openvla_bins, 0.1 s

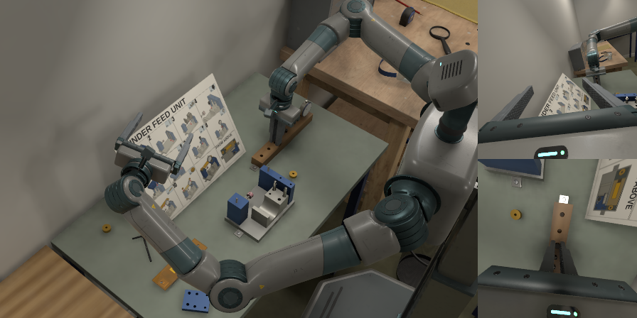R 123 -64 1967, -4 65 76, -78 -49 38, 12. L -191 -77 1503, 24 -60 76, 92 38 2, 128. Camera 1487, 4 -65 -76

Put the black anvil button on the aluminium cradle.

128 123 116 128 128 128 0 128 128 128 128 128 128 255
